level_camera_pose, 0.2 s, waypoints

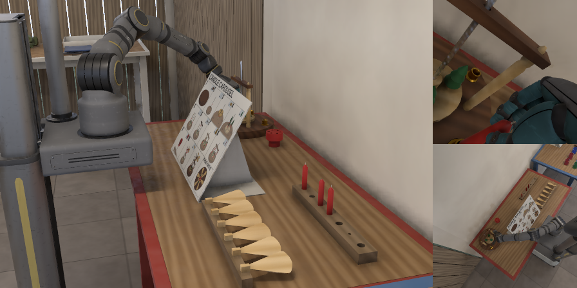R 42 470 1749, 2 100 1, 99 -1 -15, 6, tips 13 30 104, 20 50 105, 5 47 105. Base. Camera 594, -1 34 94, 100 2 0
R511618687502600501599499485006t500500500i500500500m500500500 B500500500

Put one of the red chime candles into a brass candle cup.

R510619687501600501599499485000t500513496i499492497m500495497
